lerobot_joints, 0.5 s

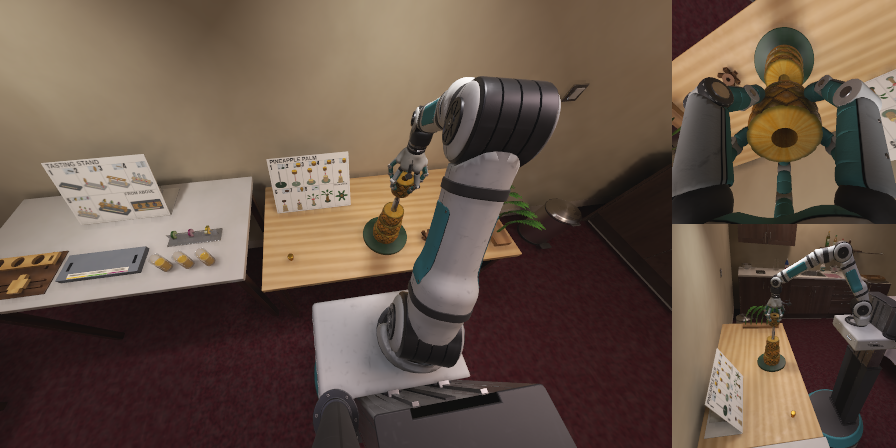R joints 18 26 99 0 54 -28, 579 -169 1162, 0 0 -100, 99 16 0, 74, tips 0 -46 146, 45 -15 146, 27 36 146, -26 36 146, -43 -14 146. Torso joints 852. Base. Camera 13 176 1786, 55 -8 -83, -14 -99 0
{"j1.pos": 18.2, "j2.pos": 26.3, "j3.pos": 99.2, "j4.pos": 0.3, "j5.pos": 54.3, "j6.pos": -27.6, "grip.pos": 47, "thumb_x.pos": 0.0, "thumb_y.pos": -46.1, "thumb_z.pos": 146.4, "index_x.pos": 45.3, "index_y.pos": -14.7, "index_z.pos": 146.3, "middle_x.pos": 27.2, "middle_y.pos": 35.7, "middle_z.pos": 146.3, "ring_x.pos": -25.6, "ring_y.pos": 36.0, "ring_z.pos": 146.3, "little_x.pos": -42.7, "little_y.pos": -14.3, "little_z.pos": 146.2, "t1.pos": 851.9, "forward.pos": 0.0, "left.pos": 0.0, "turn_left.pos": 0.0}

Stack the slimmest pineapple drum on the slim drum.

{"j1.pos": 18.2, "j2.pos": 31.1, "j3.pos": 100.8, "j4.pos": 0.4, "j5.pos": 47.8, "j6.pos": -27.6, "grip.pos": 38, "thumb_x.pos": 0.0, "thumb_y.pos": -28.4, "thumb_z.pos": 141.2, "index_x.pos": 19.1, "index_y.pos": -5.0, "index_z.pos": 138.3, "middle_x.pos": 13.7, "middle_y.pos": 15.1, "middle_z.pos": 137.5, "ring_x.pos": -11.5, "ring_y.pos": 16.4, "ring_z.pos": 137.9, "little_x.pos": -20.0, "little_y.pos": -6.8, "little_z.pos": 138.3, "t1.pos": 852.0, "forward.pos": 0.0, "left.pos": 0.0, "turn_left.pos": 0.0}
